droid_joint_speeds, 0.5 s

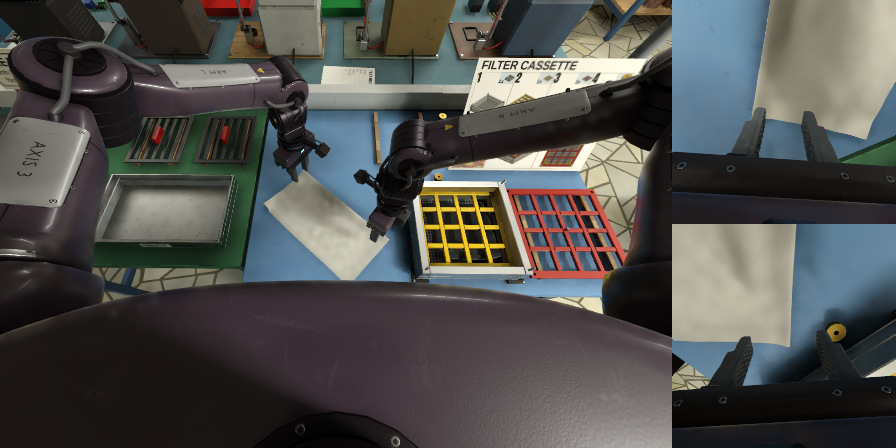R joints 95 31 -123 112 -60 -7 114, 389 -120 68, 0 0 -100, 81 -58 0, 66. L joints 90 16 -117 68 -65 9 19, 561 105 68, 0 0 -100, -81 58 0, 37. Torso joints 839. Base. Camera 119 -3 668, 42 0 -91, 1 -100 0

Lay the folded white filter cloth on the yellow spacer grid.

[0.17, -0.40, -0.08, -0.35, 0.12, 0.34, -1.26, 0.31, -0.05, 0.64, 0.24, 1.19, -0.20, -0.50, 1.78, 0.31, 0.002, 0.000, 0.000, 0.000]
